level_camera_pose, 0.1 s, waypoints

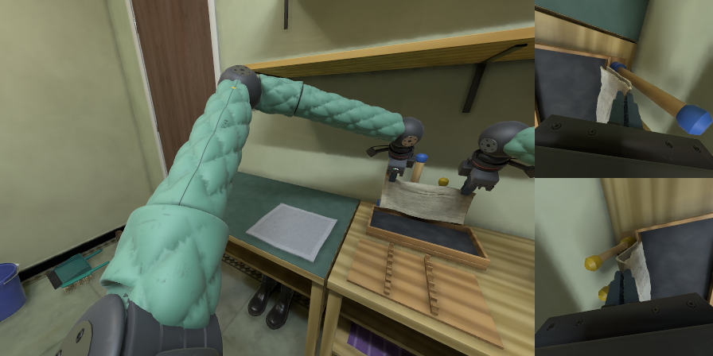R 640 273 571, 26 87 42, -46 50 -73, 4. L 468 270 681, 27 87 42, 47 -50 73, 4. Base. Camera 452, 0 37 93, 100 1 0
R660568393526587542454550427004 L617568420527587542547450573004 B500500500

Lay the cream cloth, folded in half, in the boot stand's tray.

R662572392527587542454550427000 L618572420527587542547450573001
